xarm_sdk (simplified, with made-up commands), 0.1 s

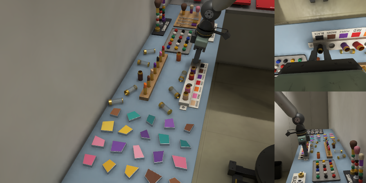R 593 -14 36, 14 0 -99, -1 100 0, 20. Base. Camera 500 1000 689, 26 -72 -64, -95 -32 -3
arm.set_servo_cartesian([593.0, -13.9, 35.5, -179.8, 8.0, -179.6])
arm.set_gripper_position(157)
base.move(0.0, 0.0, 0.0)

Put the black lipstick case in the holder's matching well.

arm.set_servo_cartesian([593.0, -13.9, 35.6, -179.8, 8.1, -179.6])
arm.set_gripper_position(228)
base.move(0.1, 0.0, 0.0)
